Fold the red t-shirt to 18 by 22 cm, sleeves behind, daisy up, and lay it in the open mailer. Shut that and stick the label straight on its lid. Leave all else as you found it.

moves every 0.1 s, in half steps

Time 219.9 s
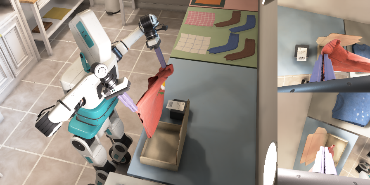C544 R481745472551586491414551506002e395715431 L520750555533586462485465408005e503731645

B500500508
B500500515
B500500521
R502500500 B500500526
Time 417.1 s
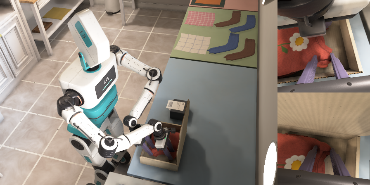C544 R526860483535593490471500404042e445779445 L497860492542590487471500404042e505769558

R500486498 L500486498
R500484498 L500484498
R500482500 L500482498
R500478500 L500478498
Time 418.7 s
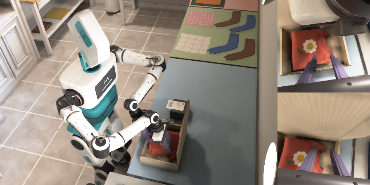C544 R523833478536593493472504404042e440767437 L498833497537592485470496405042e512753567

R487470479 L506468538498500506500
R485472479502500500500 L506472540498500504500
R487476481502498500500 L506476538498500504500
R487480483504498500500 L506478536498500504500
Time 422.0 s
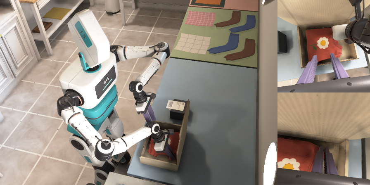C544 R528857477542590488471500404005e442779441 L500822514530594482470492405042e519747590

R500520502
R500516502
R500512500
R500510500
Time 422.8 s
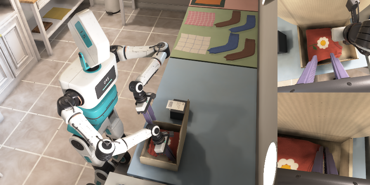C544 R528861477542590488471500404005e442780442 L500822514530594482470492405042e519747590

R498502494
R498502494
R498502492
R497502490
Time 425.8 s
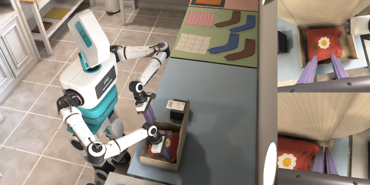C544 R523845468541591492472504404005e434773433 L500822514530594482470492405042e519747590

R483458481508498501500
R483464481506498504500
R485466483504500502500
R487472487504500502500
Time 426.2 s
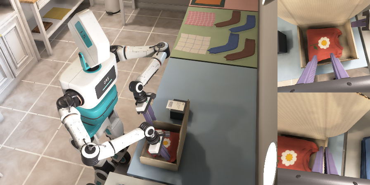C544 R519837464540592496473508404005e429769429 L500822514530594482470492405042e519747590

R489476487504500502500
R491480489504500502500e490484493
R493484490
R496492496
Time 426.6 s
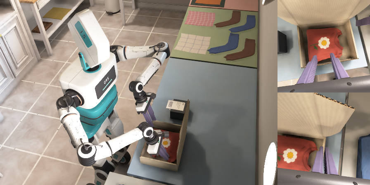C544 R517833462539592499473510404005e426766427 L500822514530594482470492405042e519747590

hold
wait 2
R500496498 L500500500500500500496
R500492498500500500503 L500500500500500500489
R498490498
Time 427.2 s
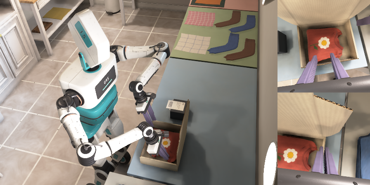C544 R517832462539592499473510404005e425765427 L500822514530594482470492405042e519747590

R498490498 L500500500500500500481
R498490496500500502500
R498490496500500502503 L500500500500500500492
R500488498
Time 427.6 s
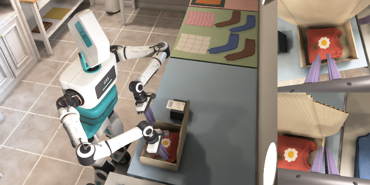C544 R517830461538592499472510404008e425764427 L500822514530594482470492405019e519747590

R500486498
R498484498 L500504494
R498484496498500502500 L499508488
R500484496 L499512486
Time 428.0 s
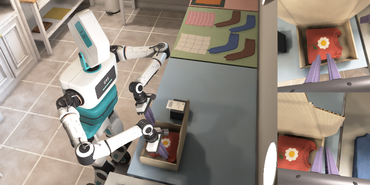C544 R516827461538592498472510404008e425763426 L500822513530594482470492405020e518747588

R500484498500500502505 L501512486502500500500
R498482496 L501514484
R498480496500500500503 L499514482500500500497
R498478496 L499516480500500500497
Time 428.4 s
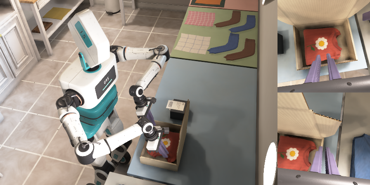C544 R516823460537593498472509404013e425761426 L500825510530594483470492405020e518749585

R498476496498500502500 L500518476
R498474496 L500520474502500498500
R500472496 L500522472
R500470494500500502500 L500524470502500500500
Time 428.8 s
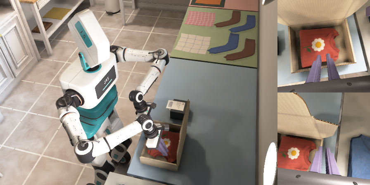C544 R516817459536593497472508404011e425759426 L500830504531594484470494405017e516752578

R500470494498500502503 L500526470502500500497
R498468496498498504500 L500528470
R498464496498494506500 L500530468500500498500
R498458496497490508500 L500530468502500498500
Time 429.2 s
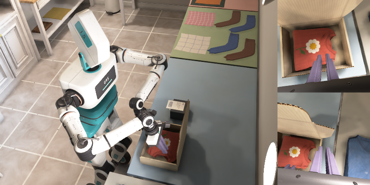C544 R515810458533594497474506404011e426755427 L501836497532594486470496405014e514756571

R500456496497484510500 L500530470502500500496
R500454496495482512500 L500530472502500500500
R502454496495482512500 L500532474
R502460496495482512500 L501532478502498498500
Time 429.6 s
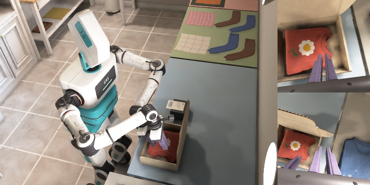C544 R515800457526597498486501401014e430750430 L501843491532594488470498405009e510760565

R502470496495480510500 L501530482
R504480496497476508503 L499530486502500500500
R504486498496474506504 L501528490502500500503
R506488498496472504500 L500526492502500500503
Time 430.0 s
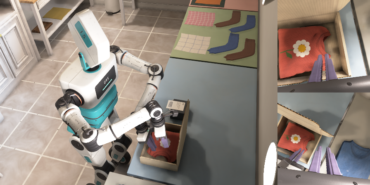C544 R516795456520598499504498400016e434747433 L501850488532594490471500404009e507764560

R506490498498472504505 L500524494500500498503
R506492498498472504500 L500524494500500500496
R508492498496472504500 L500522494500500500500
R508490498496472504500 L500518496
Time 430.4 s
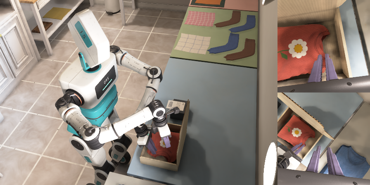C544 R517793456516599501526496403021e437746435 L501855486533594491471501404006e506767558

R508492498498472504504 L500516498
R508492498498472504500 L500514498
R508494498496472504500 L500514498
R510494497496474502500 L500512500
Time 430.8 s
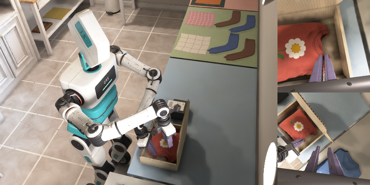C544 R519791455513599502546496411025e440744438 L501858486533594491471500404006e505769558

R510494497498474502504 L500510500
R508494498498474504500 L500508498
R510496497498476504500 L500508498
R510496495498478504500 L500508500
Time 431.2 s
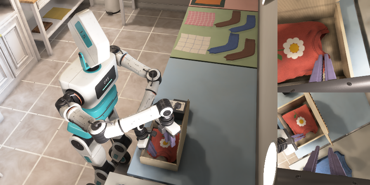C544 R521790455510599503562496422029e443744441 L501860486533594490471500404006e504770557

R510496495496478502503 L500506500
R510496497496478502500
R508498498498478502500
R508498498498480502500 L500500498
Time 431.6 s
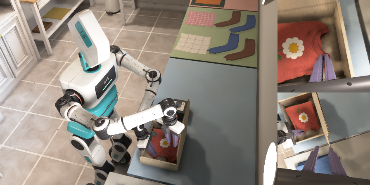C544 R523789454507600503575496434032e447743445 L501861486533594490471500404006e504771557

R510498497498482504503
R510498497498482504500 L500500498
R508500498498482502500 L500500498
R508500498498484500500 L498500496
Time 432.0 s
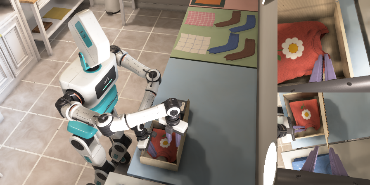C544 R525789454504600502584498445035e450742449 L501861485533594490471500404006e504771557

R508498498498486502500 L498500494
R508498498498486502500 L498500494
R508500498498486502503 L500500494
R506500498498488502500 L498500494
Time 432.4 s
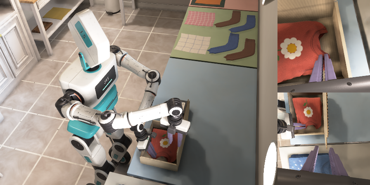C544 R527788453503600502589498455035e453741453 L500861484533594491471500404006e503771556

R506500498498490502504 L498500494
R506500500498490500500 L498500494
R506500500498490500500
R504498498500490502500 L500500496
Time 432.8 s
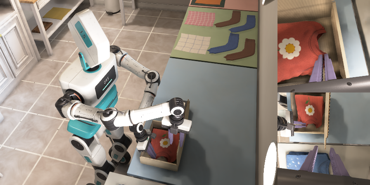C544 R528788453502600501592499462039e454741456 L500861483533594491471500404006e502771555

R504498498500492502500 L500500496
R506500498498492500500
R506500500498492500500 L500500498
R504500500500494502500 L500500498
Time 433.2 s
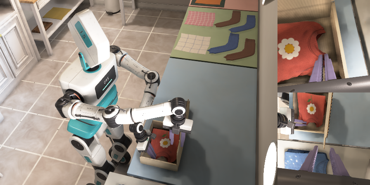C544 R529788453501600500595500468039e456740460 L500861482533594490471500404006e502771555

R504500498500494502500
hold
hold
hold
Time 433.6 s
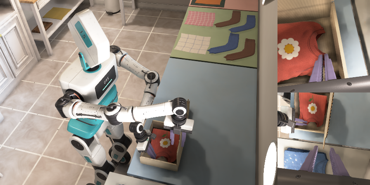C544 R529788452500600500596500471039e458740463 L500861482533594490471500404006e502771554

L500496498
L500490500
L500486500
L500486500
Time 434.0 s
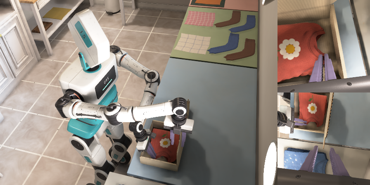C544 R529788452500600500596500471039e458740463 L500859482533594490471500404006e502770555

L498486500
L498484500
L500480500
L500476502
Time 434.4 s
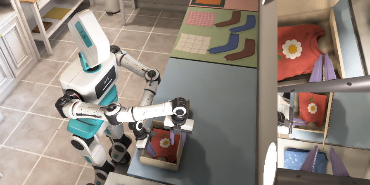C544 R529788452500600500596500471039e458740463 L499855482533594490471500404006e503768555

L500474502
L500472502
L500466502
L498462502500500500503
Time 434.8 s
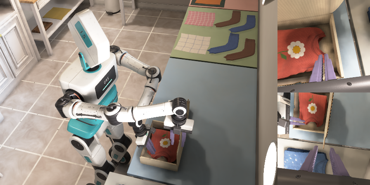C544 R529788452500600500596500471039e458740463 L499849482533594490471500404006e504764556

L498462502498500502500
L500460504498498504505
L503458512498494506500
L503456522499494508508
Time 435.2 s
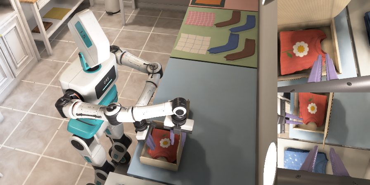C544 R529788452500600500596500471039e458740463 L499839484530595489474498404016e506759559

L504456532497494510500
L506454538497494508503
L509456546499494508500
L509456552499494508503
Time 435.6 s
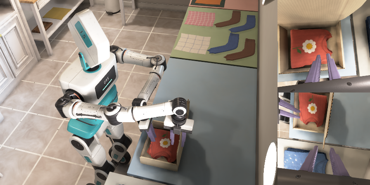C544 R529788452500600501596500471039e458740463 L501829493524596488478493403022e512754569

L511460555497494508500
L511462555499494508503
L511464555499496508500
L511466553498496506500
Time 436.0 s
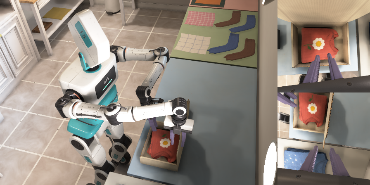C544 R529788452500600501596500471039e458740463 L503821504520597486482490402025e517750583

L511470549498496506500
L509474548500496506503
L509476542500496504500
L508478538500498504500
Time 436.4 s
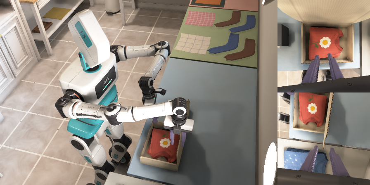C544 R529788452500600500596500471039e458740463 L505815514517598485485488402028e520748595

L508482534500498504500
L506484530500498504500
L506486526500498502500
L503488522500498502503
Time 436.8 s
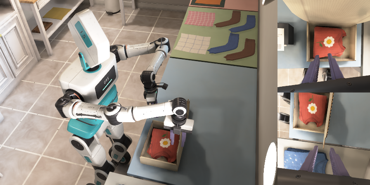C544 R529788452500600500596500471039e458740463 L507811522514598485487487402028e520747602

L503494514
hold
hold
hold
hold
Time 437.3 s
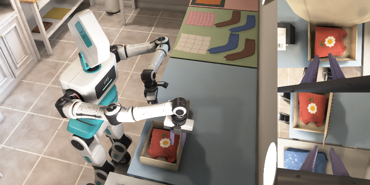C544 R529788452500600500596500471039e458740463 L507811523514598485487487402031e520747604

hold
L504494504500496500500
L508490505500494502500
L512488507500494502500
L513488509500492502500
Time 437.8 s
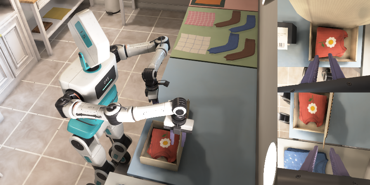C544 R529788452500600500596500471039e458740463 L508809524513598486491487401031e520747606

L513488509500490502500
L515486511500490502500
L517484511500490502500
L519482513500488502503
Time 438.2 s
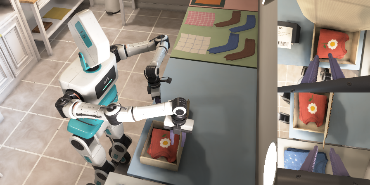C544 R529788452500600500596500471039e458740463 L512806526513598487498487401031e520745608

L521480513500486504500
L523478515502484504500
L525478516502482504500
L527476516500482504500
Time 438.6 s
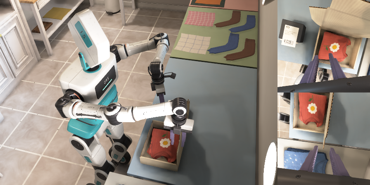C544 R529788452500600500596500471039e458740463 L517801529512599489511488401034e519744611

L529476518500480504500
L529476518502478504500
L531476516502478504500
L533476514500476504503
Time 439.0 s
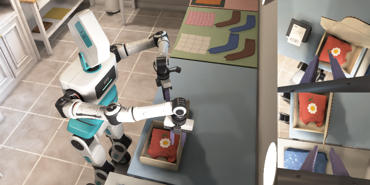C544 R529788452500600500596500471039e458740463 L523796533510599492527489404034e518742613

L535478514500476506500
L535480510502474506504
L532484506502474506500
L532488504502472504500
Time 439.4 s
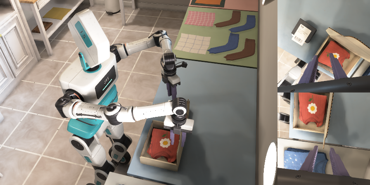C544 R529788452500600500596500471039e458740463 L530791536506600494545492411038e518741612

L532490502500472504500
L532494500500470502500
L532496498502470502500
L532496496502470502500
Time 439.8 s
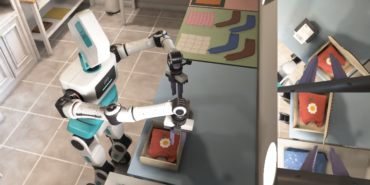C544 R529788452500600500596500471039e458740463 L538790536505600496564494424038e518740610

L530494498500472502500
L528496498500474502500
L526496498502474502500
L524498497502476502503
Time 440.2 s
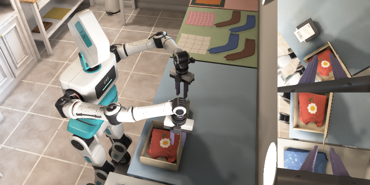C544 R529788452500600500596500471039e458740463 L544789536503600498579497439038e518739606

L522498497500478500500
L522498499500478500500
L520498497500480502500
L518498497500482502500
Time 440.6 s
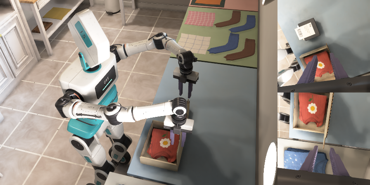C544 R529788452500600500596500471039e458740463 L549788535502600499588498452041e518739602

L516500497502484500500
L514500497502486500500
L512498497500488500500
L510500499500490500500
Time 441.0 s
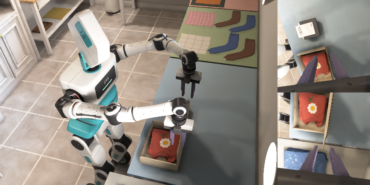C544 R529788452500600500596500471039e458740463 L552788534501600500593499463041e518739599

L510500499500490500500
L510500497500490502500
L508500498500492502500
L506500500500494500500
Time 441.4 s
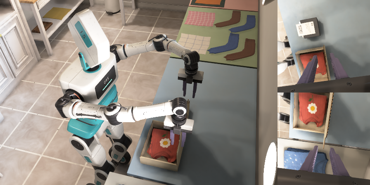C544 R529788452500600500596500471039e458740463 L554788534500600500595500469041e518739597

L504500500500496500500
hold
hold
hold
R500504500 L500504500
